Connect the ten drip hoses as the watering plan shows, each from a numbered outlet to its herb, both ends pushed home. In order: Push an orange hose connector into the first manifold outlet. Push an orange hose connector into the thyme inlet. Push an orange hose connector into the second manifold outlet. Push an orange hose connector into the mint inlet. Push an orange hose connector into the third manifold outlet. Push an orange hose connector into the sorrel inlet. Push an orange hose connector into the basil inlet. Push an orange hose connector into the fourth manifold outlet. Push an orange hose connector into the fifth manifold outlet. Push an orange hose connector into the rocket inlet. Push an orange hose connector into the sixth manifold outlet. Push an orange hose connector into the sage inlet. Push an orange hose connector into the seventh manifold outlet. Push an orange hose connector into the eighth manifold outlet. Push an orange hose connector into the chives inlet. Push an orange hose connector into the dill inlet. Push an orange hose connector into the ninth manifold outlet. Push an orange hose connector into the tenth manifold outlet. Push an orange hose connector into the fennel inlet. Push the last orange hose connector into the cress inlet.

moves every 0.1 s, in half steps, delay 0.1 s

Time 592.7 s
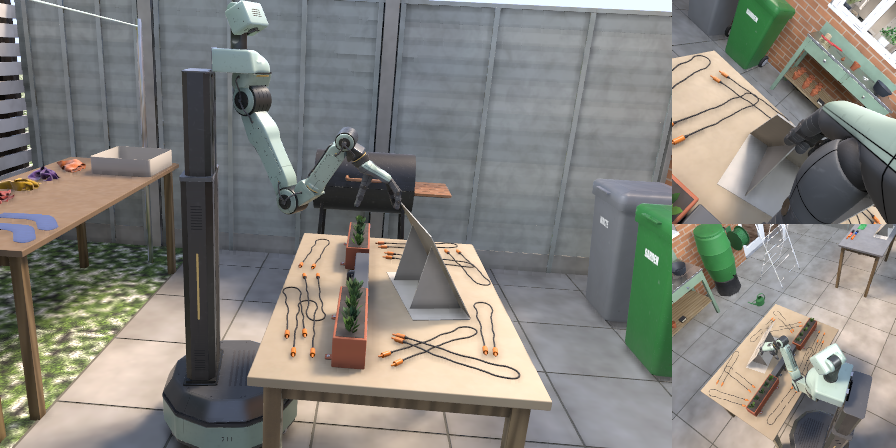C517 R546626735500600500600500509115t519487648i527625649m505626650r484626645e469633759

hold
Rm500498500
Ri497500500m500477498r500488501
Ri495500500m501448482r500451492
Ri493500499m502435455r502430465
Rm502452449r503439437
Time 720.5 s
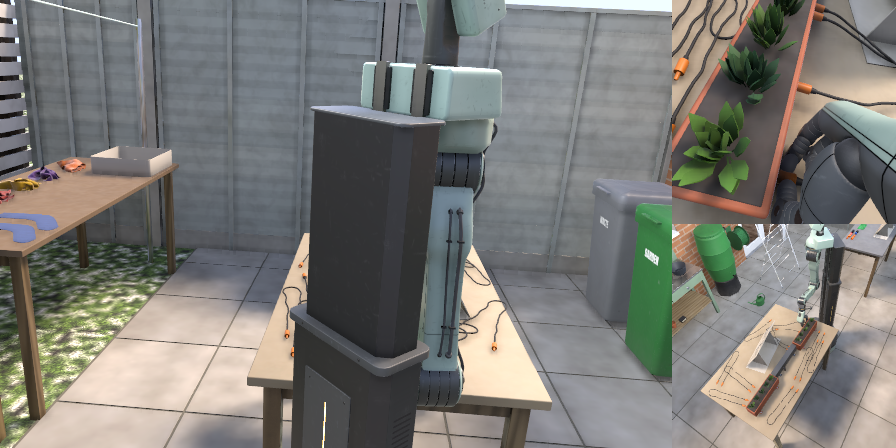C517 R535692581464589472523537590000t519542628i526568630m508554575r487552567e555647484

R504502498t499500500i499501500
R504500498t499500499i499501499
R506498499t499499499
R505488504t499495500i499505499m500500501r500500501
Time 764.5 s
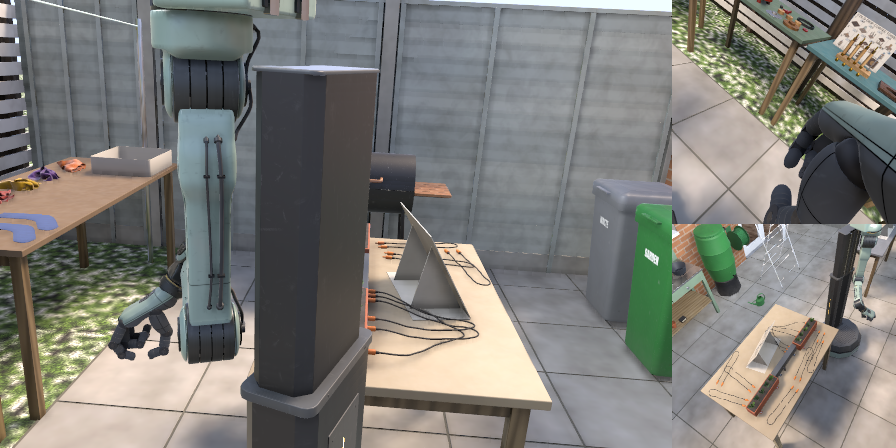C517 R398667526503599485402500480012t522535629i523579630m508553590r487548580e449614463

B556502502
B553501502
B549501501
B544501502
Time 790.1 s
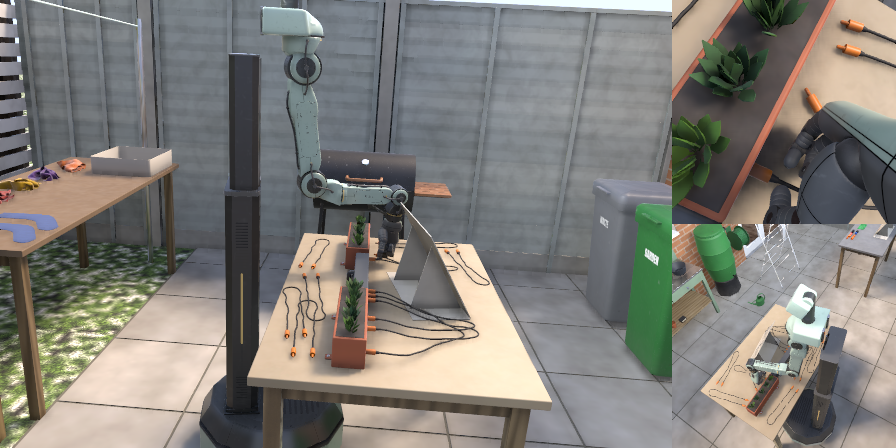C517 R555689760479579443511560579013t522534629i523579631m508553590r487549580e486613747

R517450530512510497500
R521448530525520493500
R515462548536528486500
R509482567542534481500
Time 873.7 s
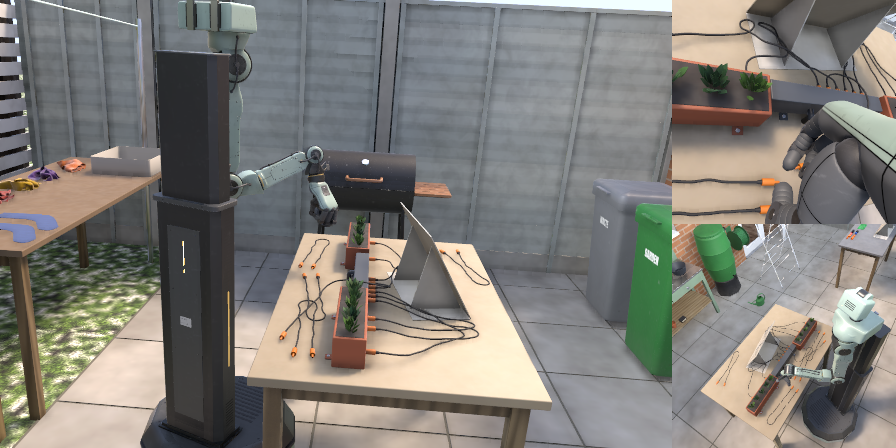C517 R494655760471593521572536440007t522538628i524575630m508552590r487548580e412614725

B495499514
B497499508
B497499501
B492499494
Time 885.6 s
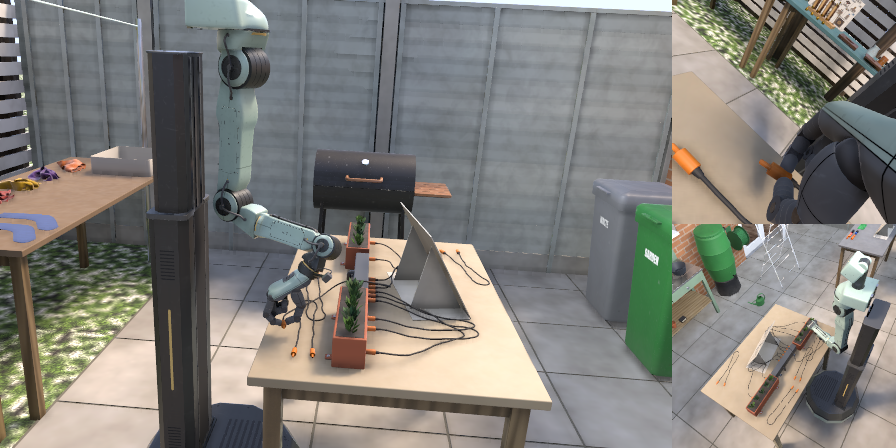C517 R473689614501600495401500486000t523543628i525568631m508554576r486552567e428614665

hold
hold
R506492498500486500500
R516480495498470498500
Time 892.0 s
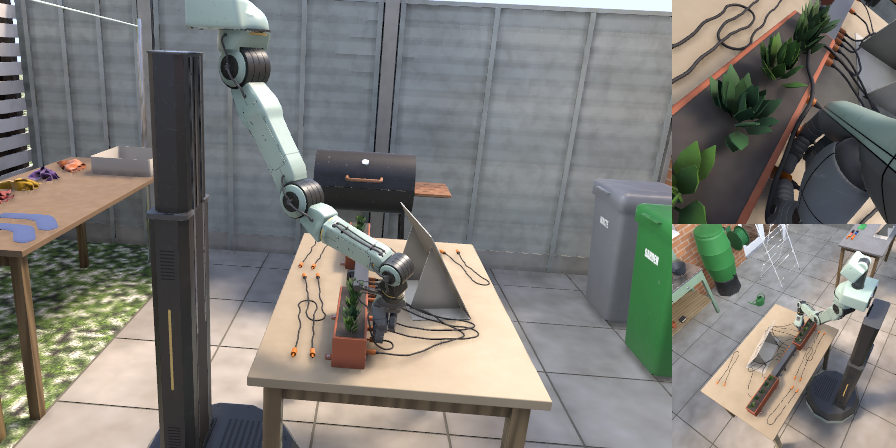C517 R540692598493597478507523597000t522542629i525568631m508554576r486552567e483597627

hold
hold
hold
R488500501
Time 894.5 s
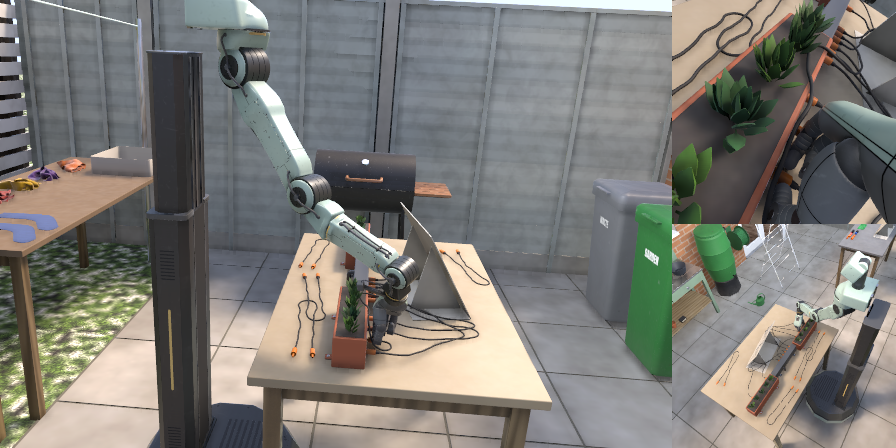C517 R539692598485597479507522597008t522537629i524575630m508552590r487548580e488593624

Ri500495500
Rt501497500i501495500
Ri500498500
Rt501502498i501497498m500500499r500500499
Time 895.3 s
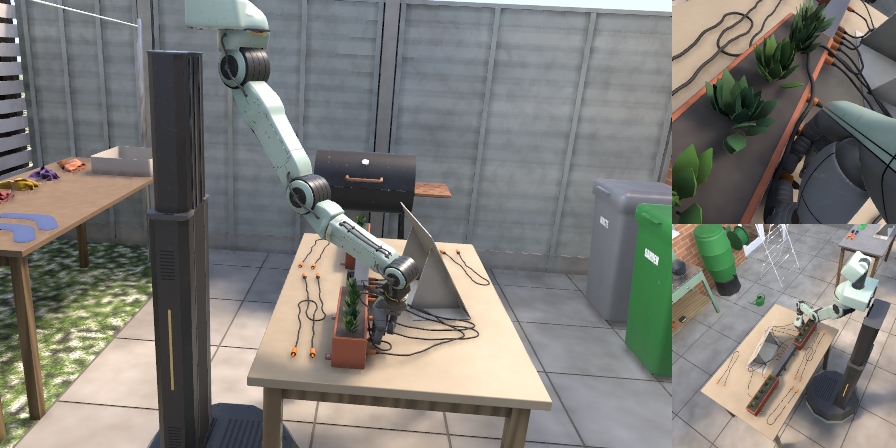C517 R539692598485597479507523597001t523540628i525568630m508552587r487548577e488593625

R490500499500512498500i504479487m500500496r500500497
R486500501500512496500m500500496r500500497
R482502501500512498500t504522488m500500496r500501497
R478504501502510498500i504478486m500500496r500501497
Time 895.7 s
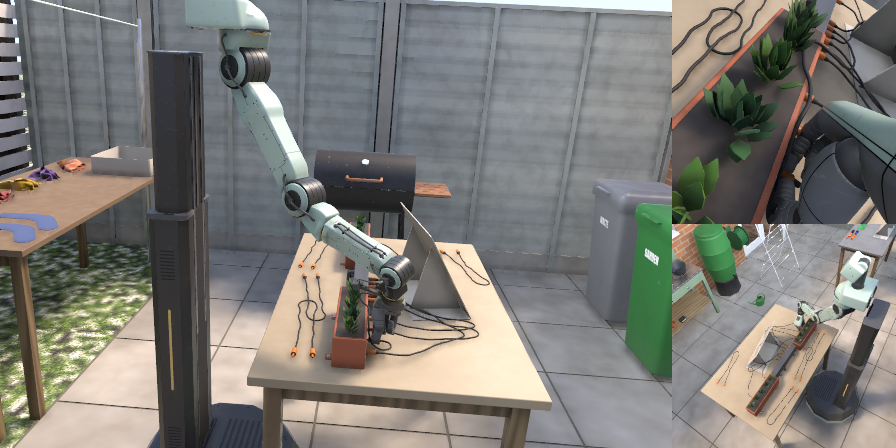C517 R539692598485597480516523596000t521543628i525569631m508553582r487548573e483597626

R476504501m500500496r500501497
R476504503
R476504503500500502500t506522488i505477485m500501498r500501498
R482504501
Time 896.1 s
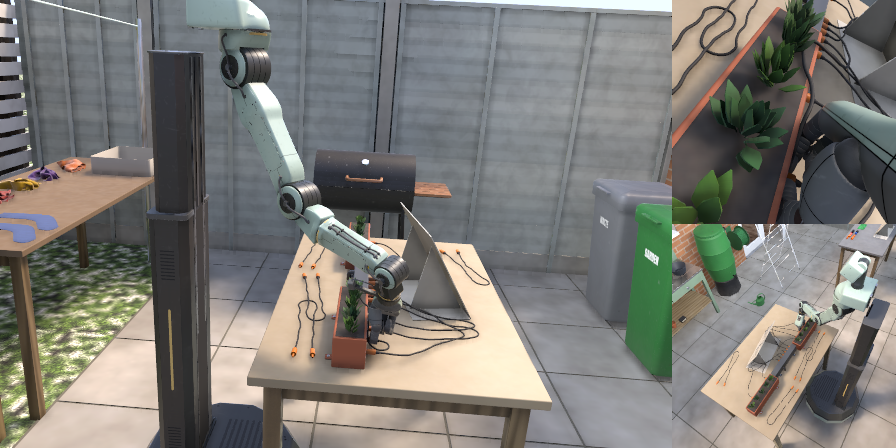C517 R537692598485597481521522595000t519543628i525569631m508553577r487550570e480599627

R482504501
Ri505476485r500501499
hold
hold
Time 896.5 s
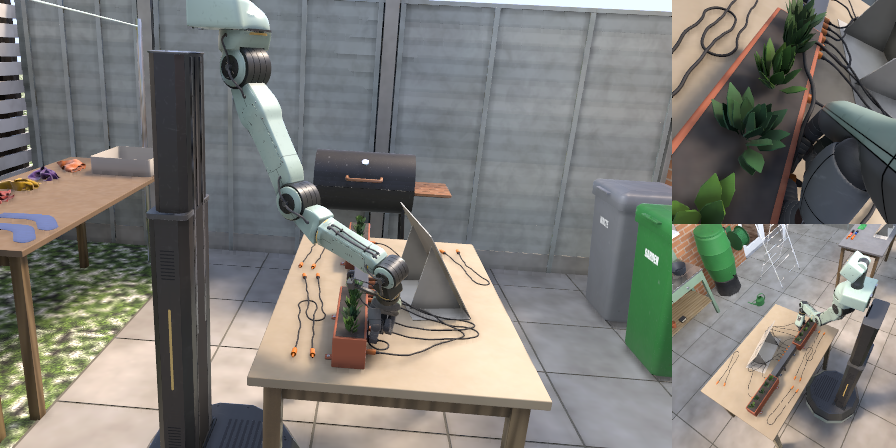C517 R537692598485597481521522595000t518544628i524569631m508554576r487551568e480599627

R496504502t507520489i505478486m500500501
R508504504t505510495i502489493m500499505r500498505
R508504504t504499500i500501498m500501509r500500508
R506502502t502495500i499506499m500499511r500498511
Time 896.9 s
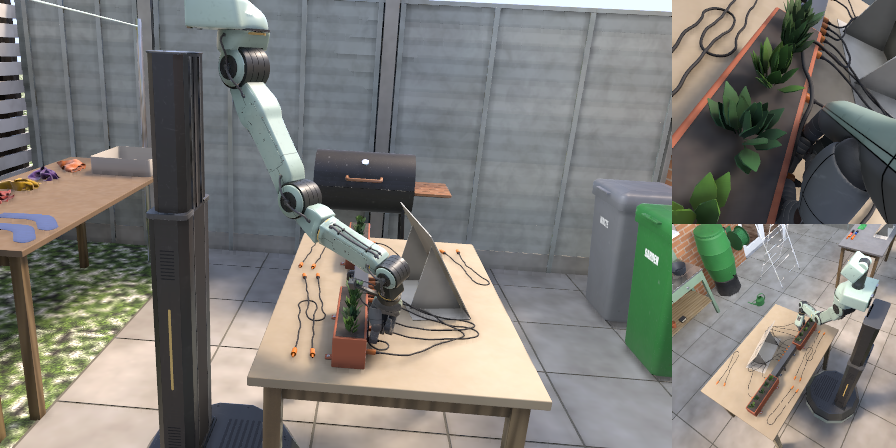C517 R537692598484597481521522595000t520543628i524569631m508553579r487550570e482598626

R506500502t502494501i499507500m500500509
R504498504t502495501i499507500m500499505
R502486504i500502500
R500474504t501498500
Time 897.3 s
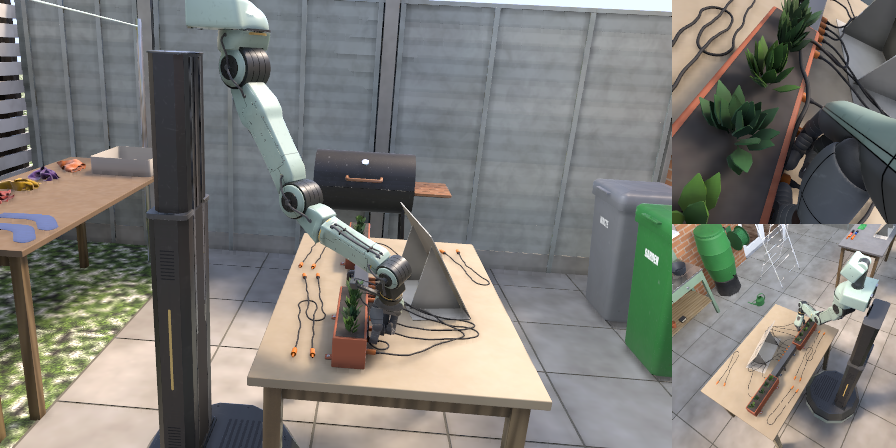C517 R538692598485597481521522595009t522537629i523576630m508552589r487549579e482597627

R504460508
R509448512
R517436513t500500501i500499500
R521430515t500501500
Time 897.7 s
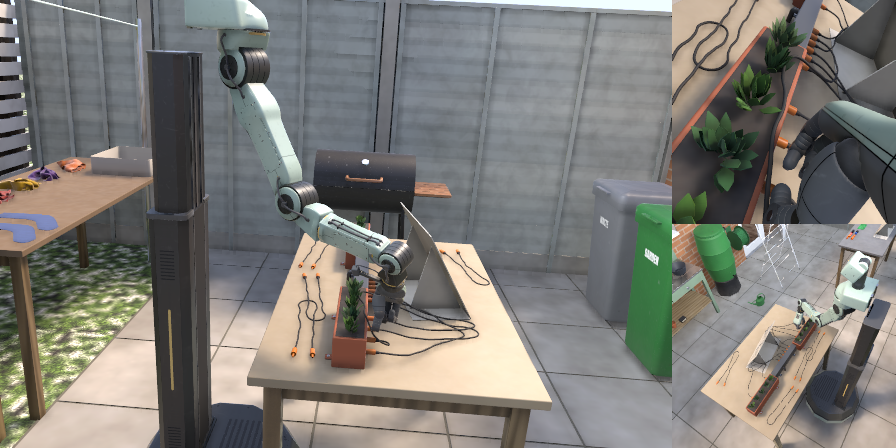C517 R540681600485597481521522595010t523536629i524576630m508552590r487549579e479600630

R523434515
R523446511t500502499
R514468505t499501500
R506490502
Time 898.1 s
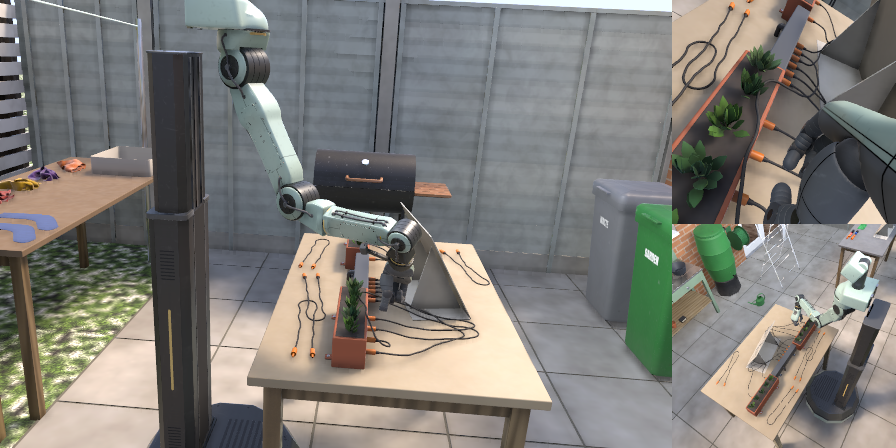C517 R545668603485597480521522595008t523537628i524575630m508552590r487549579e480600631

hold
hold
R503488518500508498500t500498500i499503500
R506476540502518498500
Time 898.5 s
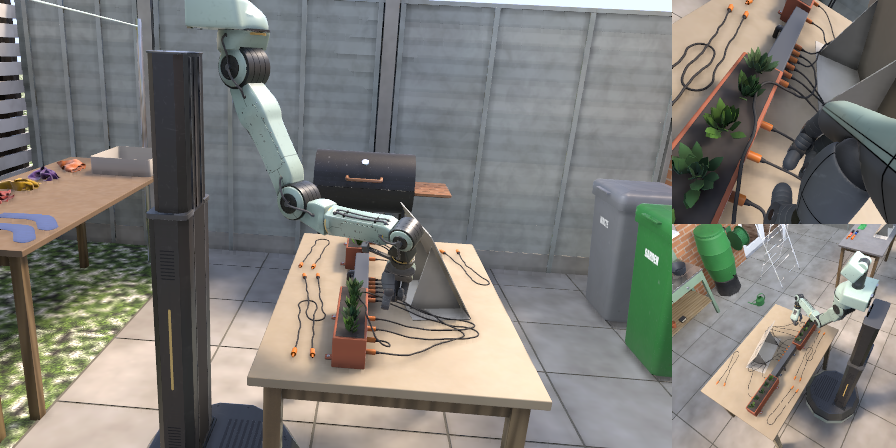C517 R545668604485597481522522595008t522537629i524575630m508552590r487549579e481600631

R507476564502524498500t500498500
R506480584502526498500i500501500
R503484602502528496500
R500486614504530496500
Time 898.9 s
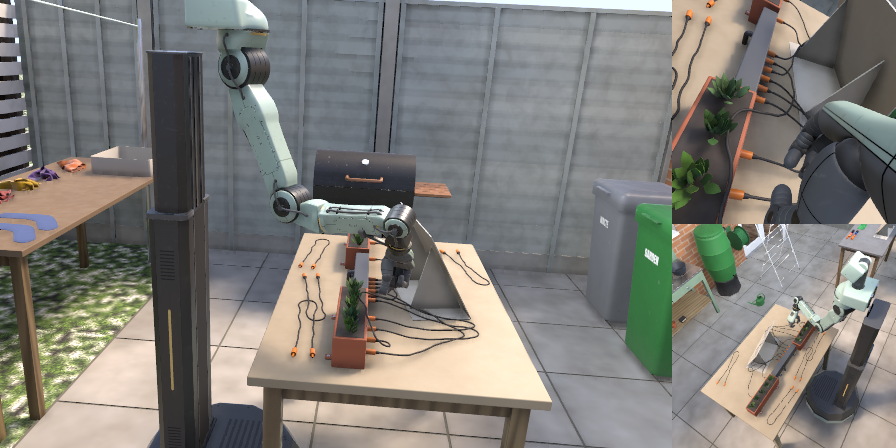C517 R547663619484597485539521590011t522535629i523578630m508552590r487549579e475604639

R496490616504530496500
R492494617502530496500
R486498617502528496500
R482500617504528496500
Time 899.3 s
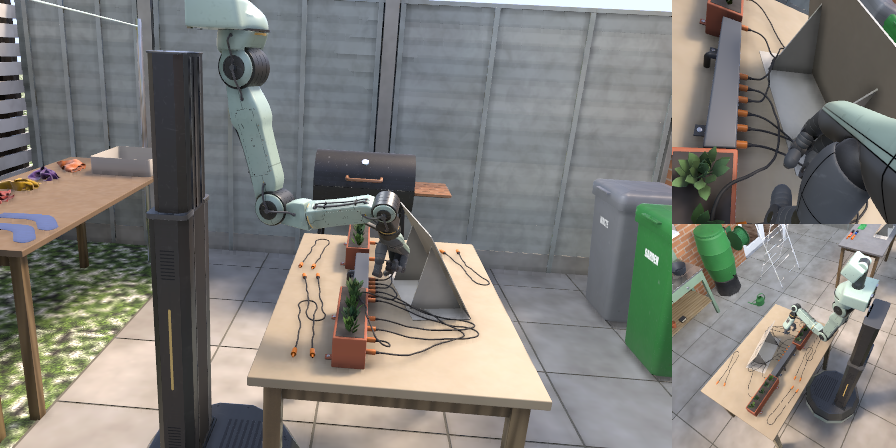C517 R546660645484598489559519578011t522535629i523578630m508552590r487549579e462611651

R478502615504528496500
R474506614502526496500
R468512612502526496500
R464514610502528496500
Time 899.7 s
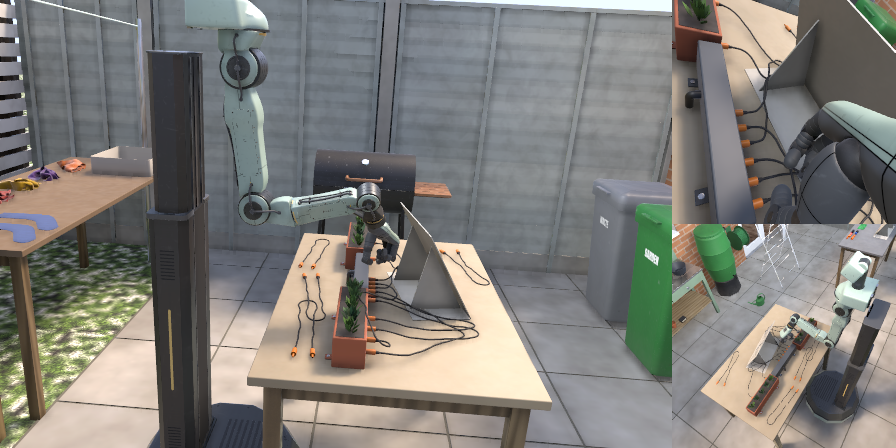C517 R541661671484598493575517564011t522535629i523578630m508552590r487549579e448614659

R459516602502526496500
R457518594502524496500
R454522586502524496500
R452526581502522496500
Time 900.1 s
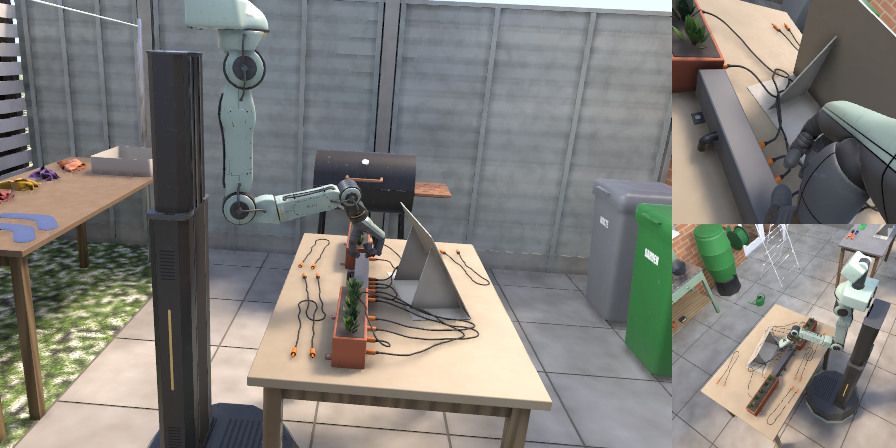C517 R532665693485599496586515548011t522535629i523578630m508552590r487549579e434614660

R450528573502522496500
R445530565502520496500
R443534559502520498500
R439538551502520498500
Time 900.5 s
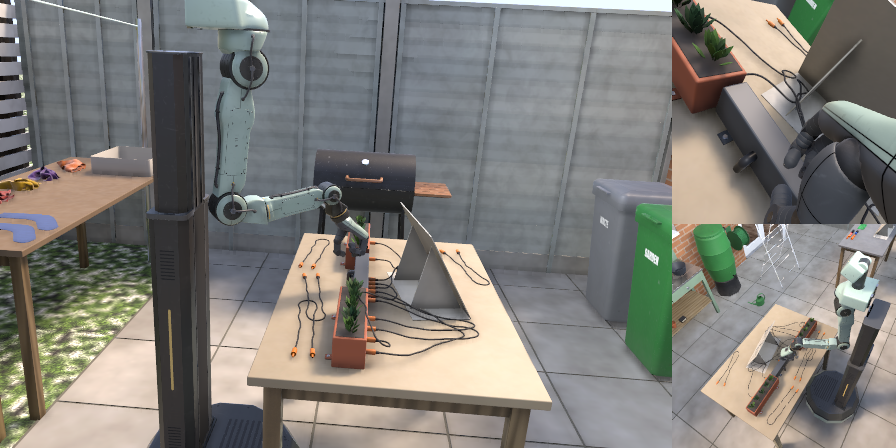C517 R520671709488599498594512533011t522535629i523578630m508552590r487549579e426613654

R434542539500520498500
R430546532500522498500
R433548522502520498500
R440546509502518498500
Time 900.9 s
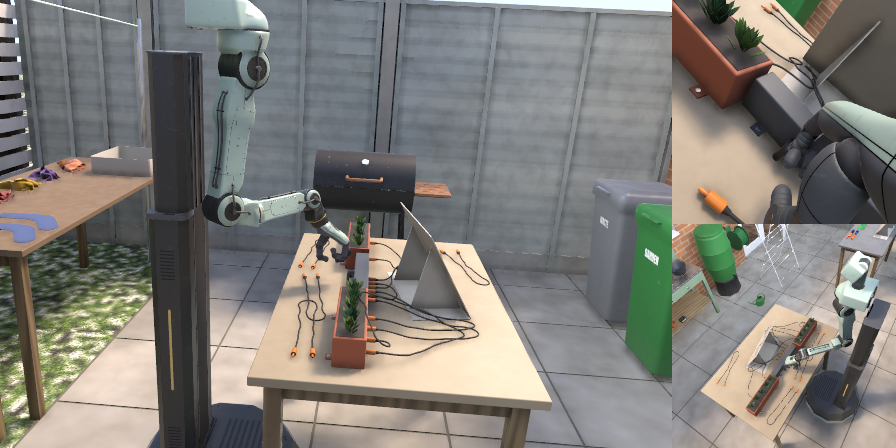C517 R506681718490599499598510517011t522535629i523578630m508552590r487549579e424612647

R456538502502518498500
R474528499500514500500
R488516497500508500500
hold
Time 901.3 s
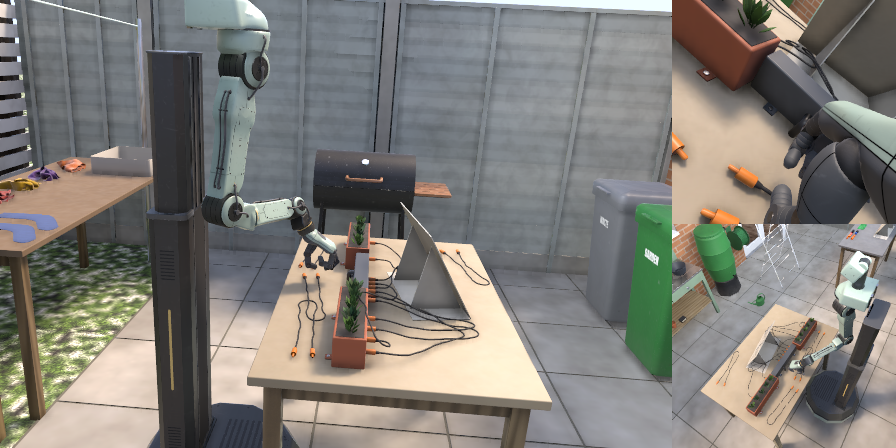C517 R497688718492600501599508506011t522535629i523578630m508552590r487549579e425612642

R500500500
hold
R500500502
R501510512500498502500
R499522522500496502500
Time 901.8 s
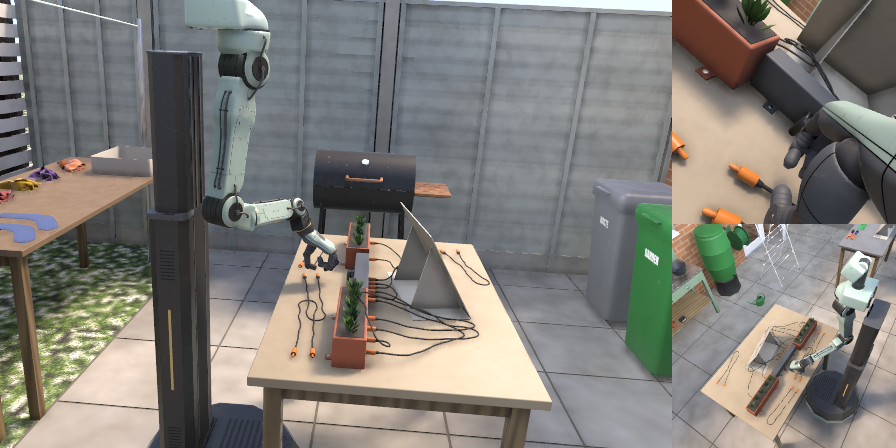C517 R497689719492600501599508506011t522535629i523578630m508552590r487549579e425612642

R499528526500494500500
R499528528
R499526518500498500500
R500522508
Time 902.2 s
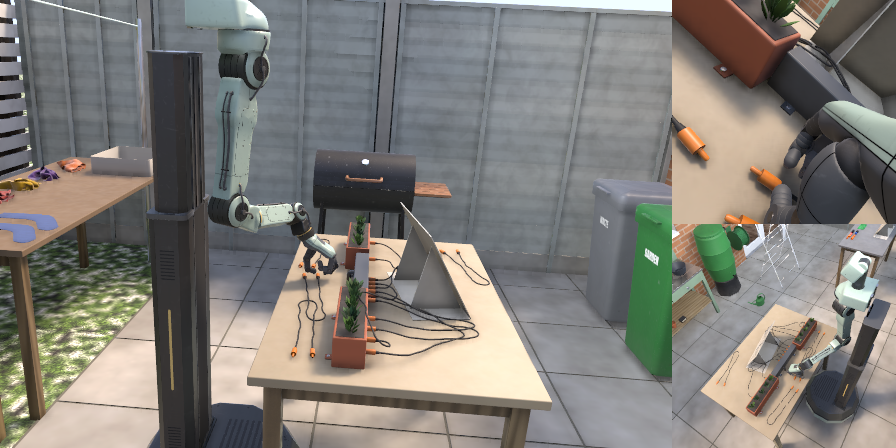C517 R497695724491600501599509509011t522535629i523578630m508552590r487549579e428613646

R500520502
R500516500
hold
hold
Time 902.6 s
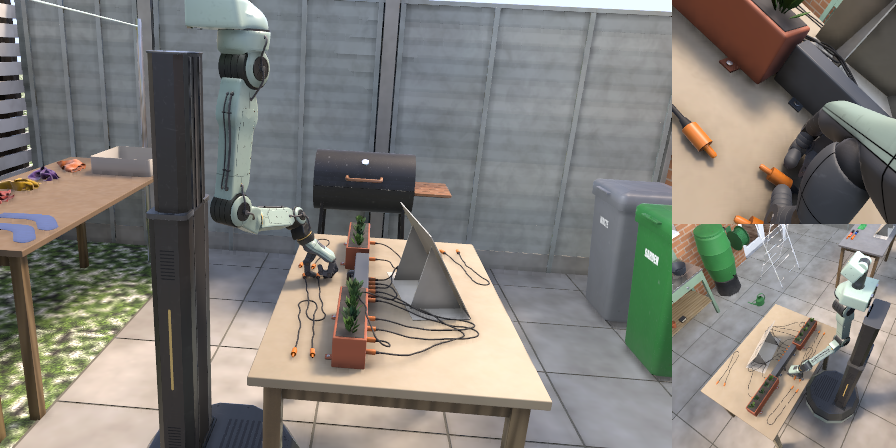C517 R497699725491600501599509509011t522535629i523578630m508552590r487549579e430613647

hold
Rt500501500i500499500
Rt500505500i500495500
hold
Ri500495500
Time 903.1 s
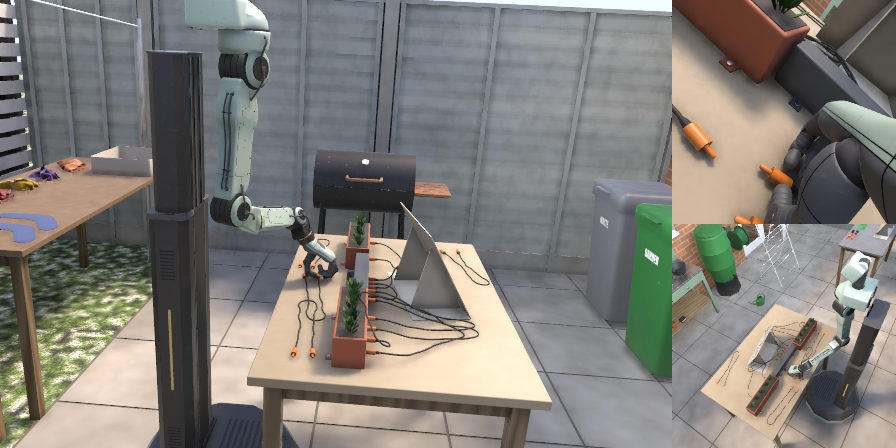C517 R497699725491600501599509509009t522536629i523577630m508552590r487549579e430613648

Ri500495500
hold
Rt500501500i500495500
Rt500499499i500499499
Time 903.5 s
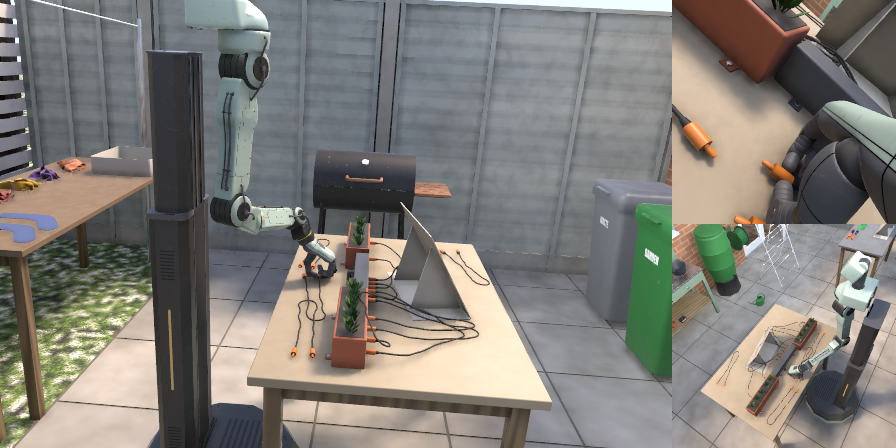C517 R497699725491600501599509509003t522540629i524571631m508552589r487549579e430613647

Rt501502498i501497498m500500497r500500498
Rt501506496i501494496m500499496r500500496
Rt501507497
R500496500t501508497i501493497m500500496r500500497
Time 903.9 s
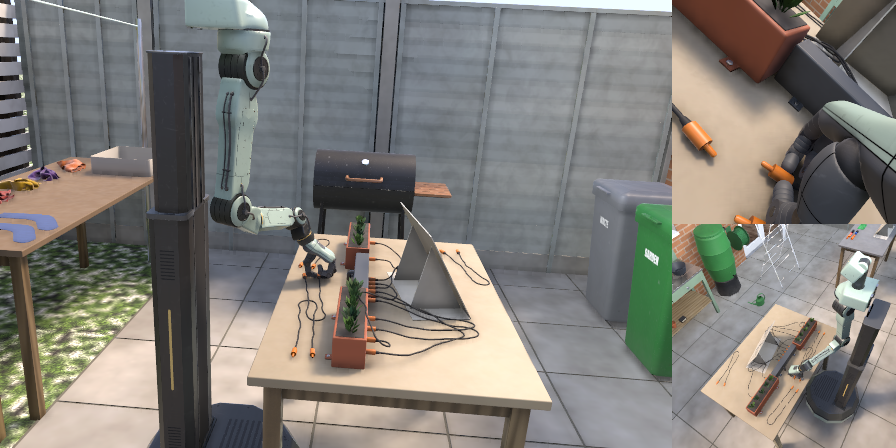C517 R497699725491600501599509509002t522540628i525569629m508552587r487549578e430613647

R500492500m500500496r500500497
R500486500m500500496r500500497
R500480500t501508497i501492497m500500496r500500497
R500472500m500500496r500501497
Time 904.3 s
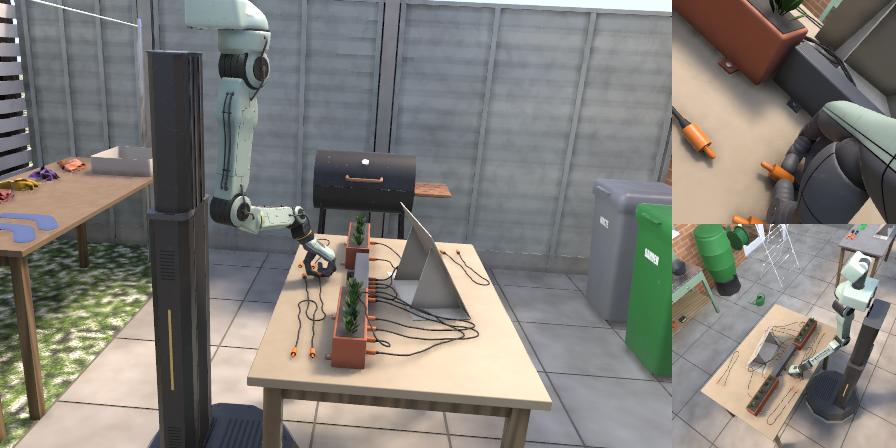C517 R497697725491600501599509509000t522541628i525569630m508552582r487549573e429613647

R500468500
R500470500m500501497r500501497
R500476500
R500486500m500501498r500501497
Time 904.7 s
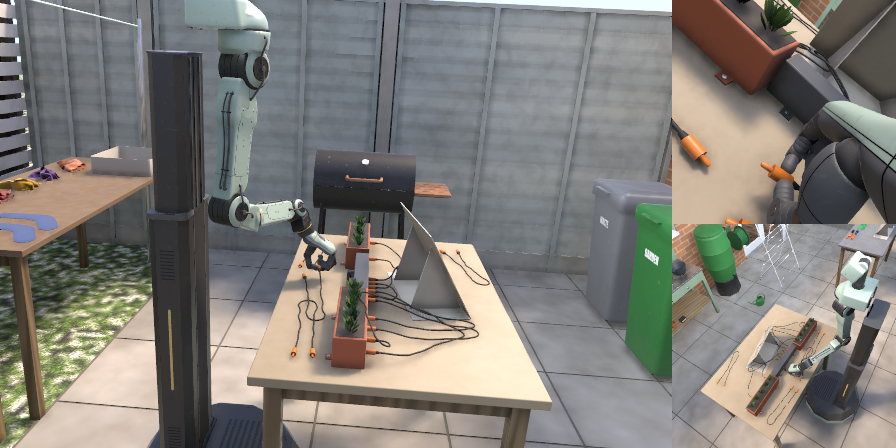C517 R497691725491600501599509509000t522541628i524568630m508552578r487550570e428613645

hold
hold
R518484503502492500500
R536468502506484500500
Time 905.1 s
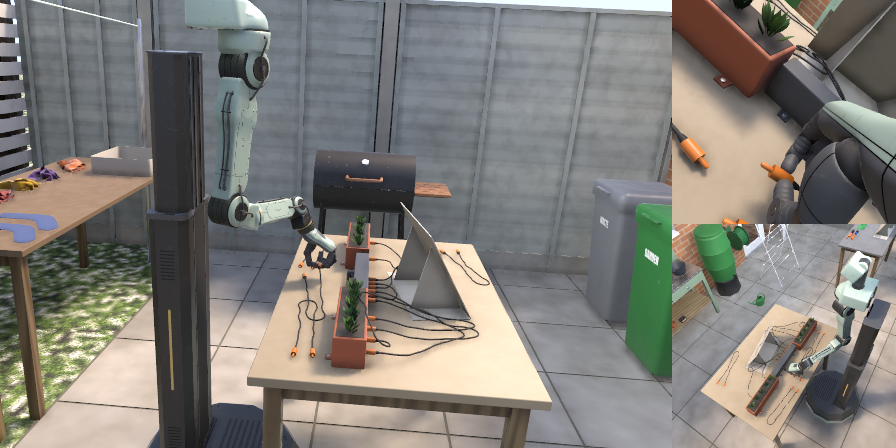C517 R497689725491600501599509509001t522541628i524568630m508553576r487551567e428612645

R558456499508478498500
R574452496508476498500
R580454494510476497500
R582458490510476495500
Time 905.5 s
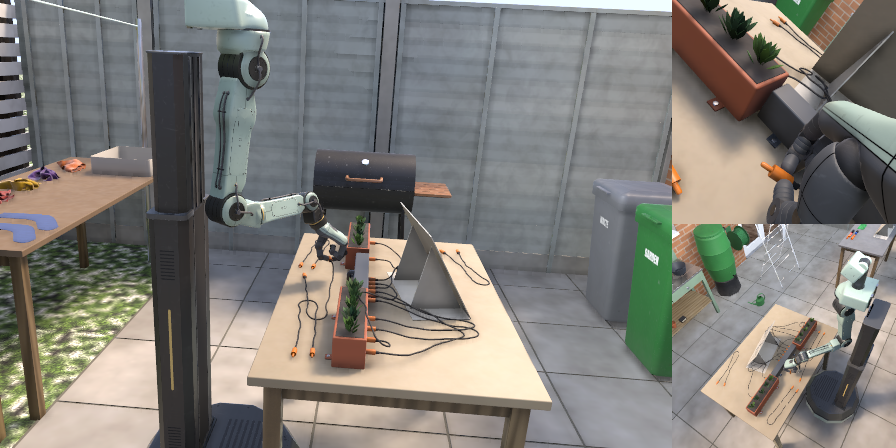C517 R509680725491600505597507525001t522541628i524568630m508553576r487551567e426613649

R583464486510476495500
R583476480512476497500
R587486475512476497500
R581496474502468502500
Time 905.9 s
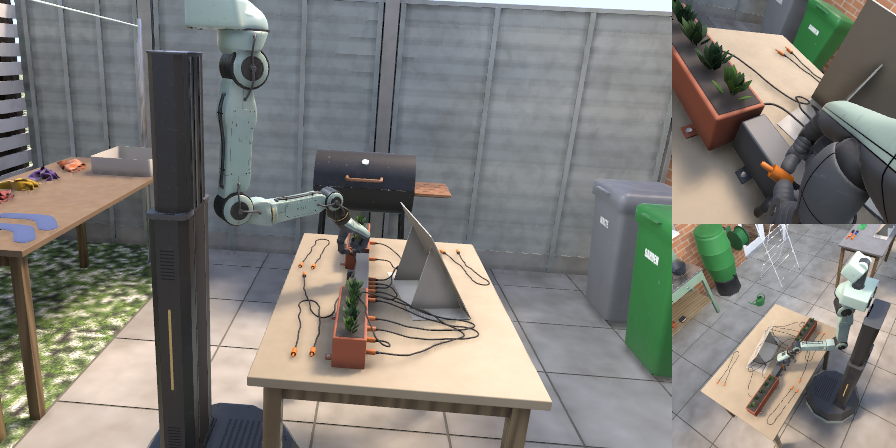C517 R527673722491599512590503543001t522541628i524568630m508553576r487551567e431614657

R573504474492458504500
R569510472486450505500
R566518467480444505500
R560526469476438505500
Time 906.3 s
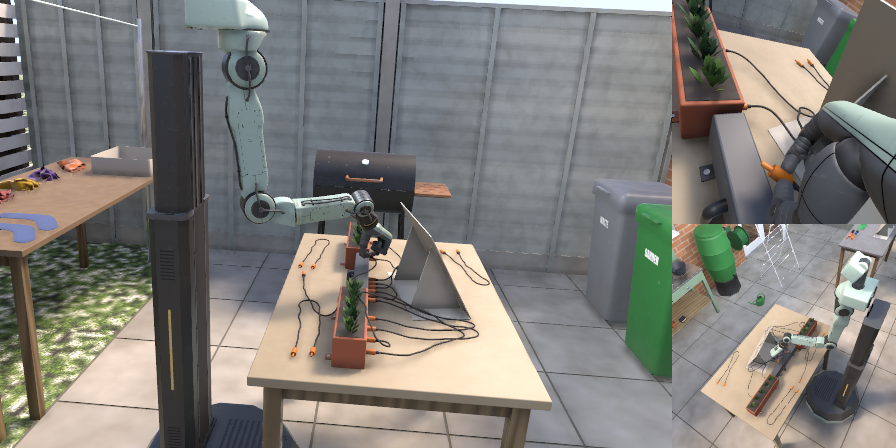C517 R544673716486599505573507568001t522541628i524568630m508553576r487551567e451613664

R543540484476438503500
R526550501476440501500
R505558520478448501500
R492556532484456501500
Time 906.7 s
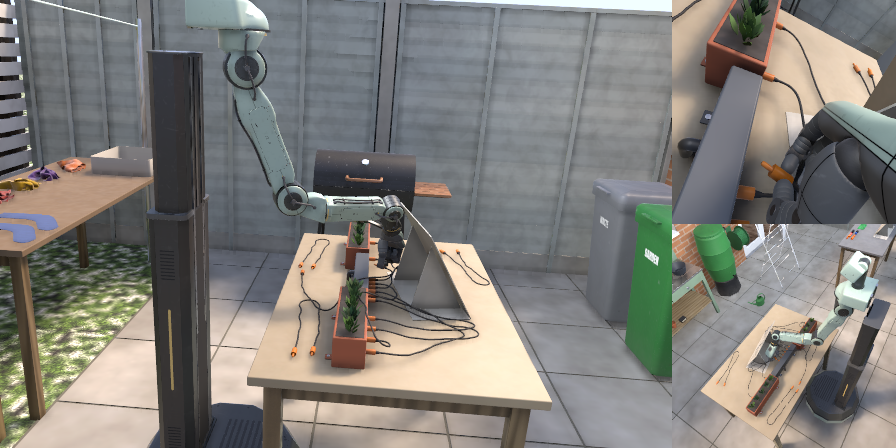C517 R554682710486597481534523591001t522541628i524568630m508553576r487551567e474607670

R487544527488466499500
R491528516492478498500
R494514508498488498500
hold
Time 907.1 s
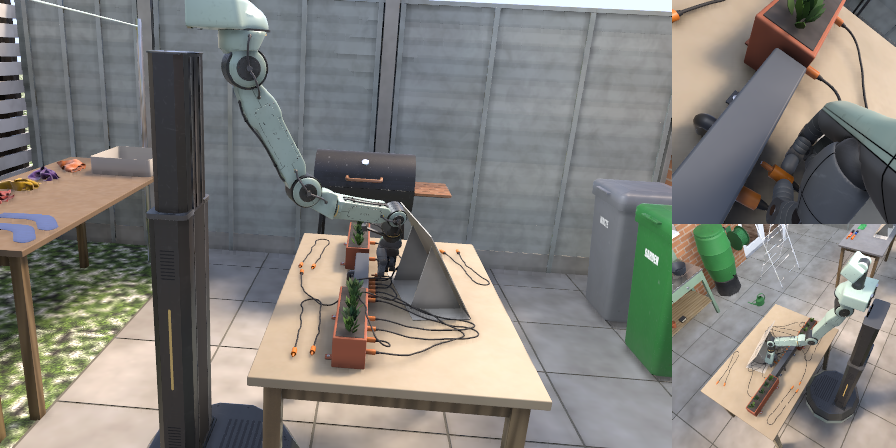C517 R552692715492594468509533594001t522541628i524568630m508553576r487551567e482602676

hold
hold
R498498500500496502500
R494498500500490504500
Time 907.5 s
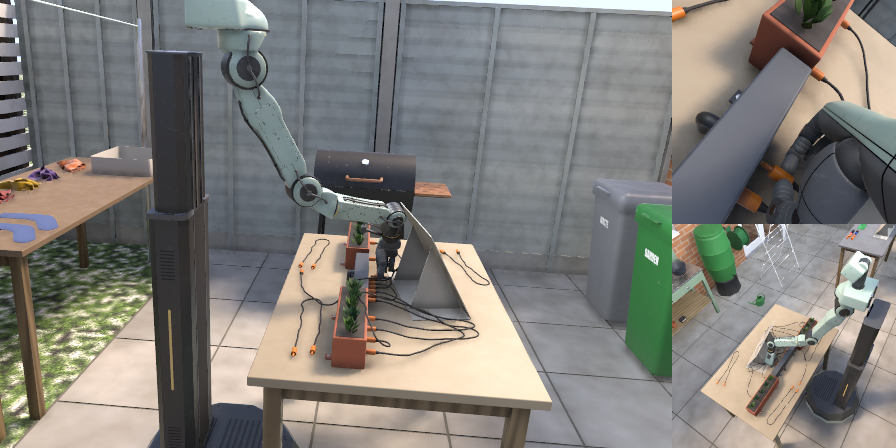C517 R552692716493594468508533594001t522541628i524568630m508553576r487551567e482602677

R492498500500492504500
R490498501
R488500501
R490500501
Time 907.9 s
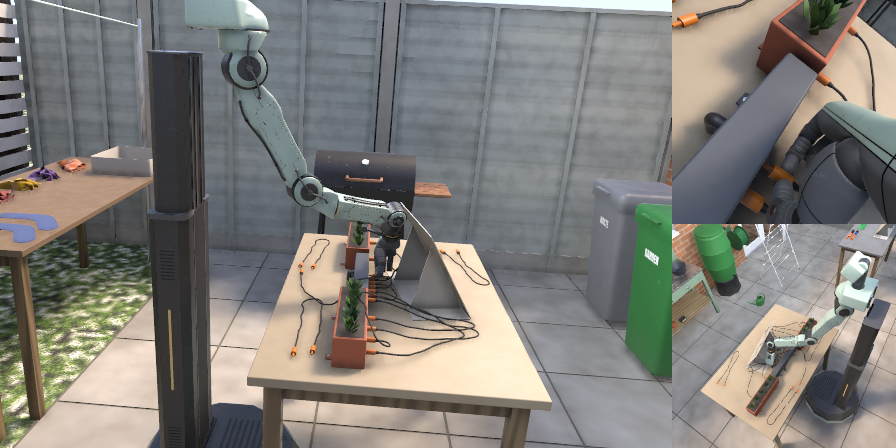C517 R551692716493594468502533595001t522541628i524568630m508553576r487551567e482602677

hold
hold
hold
hold
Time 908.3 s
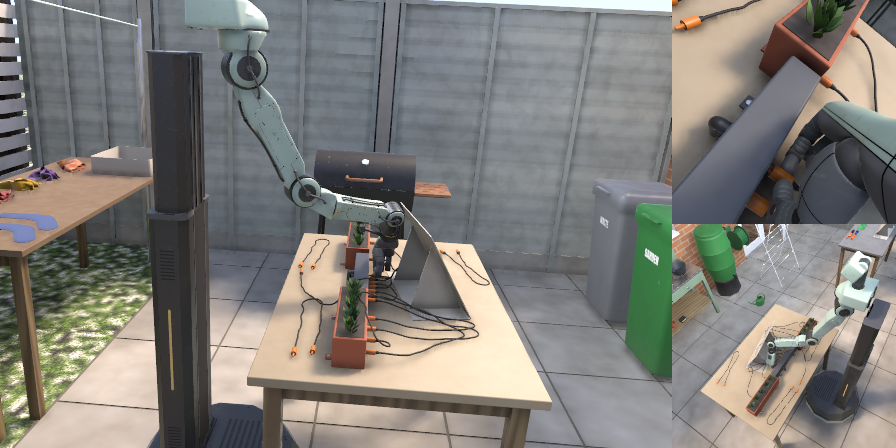C517 R549692716493594468502533594001t522541628i524568630m508553576r487551567e481603677

R496500500500504498500t502514494i503487492m500501501r500500501
R492502498500506498500t503521489i504480487
R490502499500508498500t503522489i504479486m500501500
R488502499500508498500t504522488i504477485r500501500
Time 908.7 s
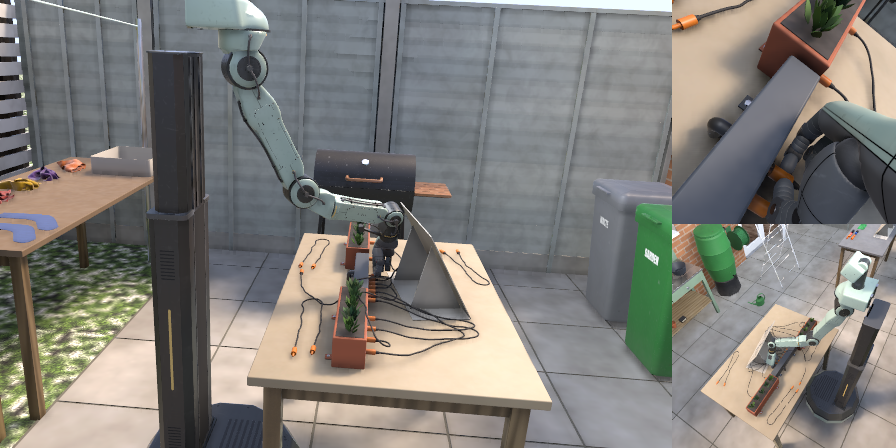C517 R549692716493594468505533594000t522542628i526568630m508554577r487551568e480604676

R484502497500508498500m500500499
R480502497500508498500
R482502499500508496500r500500499
R480504497500508498500
